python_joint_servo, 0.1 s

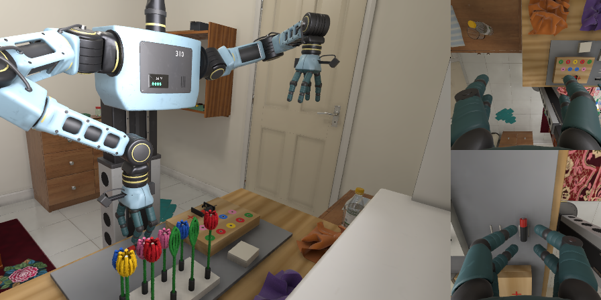R joints 74 62 -124 131 -132 62 83, 265 -211 57, 0 0 -100, -100 0 0, 25, tips 18 -20 131, 19 21 131, -19 21 131, -19 -21 131. L joints 135 67 -118 108 -70 98 -52, 428 314 406, 0 0 -100, 0 -100 0, 112, tips 19 66 131, 19 -66 131, -19 -66 131, -19 66 131. Torso joints 786. Base. Camera 825 -554 465, -61 74 -27, 76 65 7
right.servo_j([1.287, 1.077, -2.164, 2.294, -2.306, 1.083, 1.448])
right.gripper.move(0.025)
right.move_thumb(0.018, -0.020, 0.131)
right.move_index(0.019, 0.021, 0.131)
right.move_middle(-0.019, 0.021, 0.131)
right.move_ring(-0.019, -0.021, 0.131)
left.servo_j([2.349, 1.164, -2.066, 1.880, -1.227, 1.705, -0.906])
left.gripper.move(0.112)
left.move_thumb(0.019, 0.066, 0.131)
left.move_index(0.019, -0.066, 0.131)
left.move_middle(-0.019, -0.066, 0.131)
left.move_ring(-0.019, 0.066, 0.131)
torso.move(0.786)
base.move(0.000, 0.000, 0.000)

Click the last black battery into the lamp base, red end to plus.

right.servo_j([1.280, 1.076, -2.162, 2.291, -2.313, 1.083, 1.450])
right.move_thumb(0.018, -0.021, 0.131)
right.move_index(0.019, 0.021, 0.132)
left.servo_j([2.349, 1.165, -2.066, 1.882, -1.227, 1.705, -0.905])
